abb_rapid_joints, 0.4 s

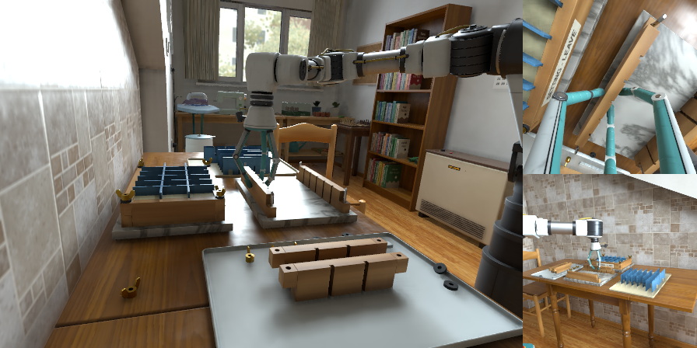R joints 76 75 -77 105 83 -84 -128, 538 -478 55, 1 1 -100, -93 38 -1, 30, tips 0 -19 200, 18 13 200, -19 12 200. Torso joints 274. Base. Camera 1008 131 288, -60 -76 -26, -79 61 5
MoveAbsJ [76.1,74.9,-77.5,105.0,83.0,-84.2,-127.9], vmax, fine, tool0;
g_MoveTo 30.0;
Set_thumb [0.0,-19.2,200.0];
Set_index [18.4,12.6,199.6];
Set_middle [-19.0,12.4,199.6];
Set_torso [274.4];
Set_base [0.0,0.0,0.0];

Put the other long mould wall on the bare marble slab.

MoveAbsJ [78.7,75.6,-75.3,106.2,85.0,-88.6,-127.7], vmax, fine, tool0;
g_MoveTo 42.7;
Set_thumb [0.0,-27.8,199.5];
Set_index [23.1,14.3,199.6];
Set_middle [-23.9,13.7,199.7];
Set_base [0.1,-0.3,0.0];
